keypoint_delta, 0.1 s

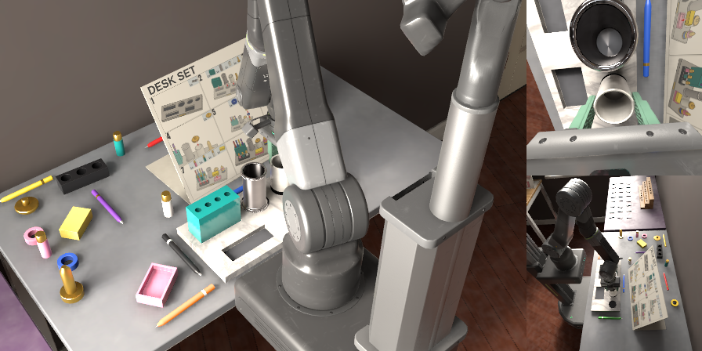R 29 1039 1184, 0 100 0, -62 0 78, 55. Base. Camera 1926, -1 67 74, 100 2 0

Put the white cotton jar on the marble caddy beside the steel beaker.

R502501500492500508504499492 B500500500
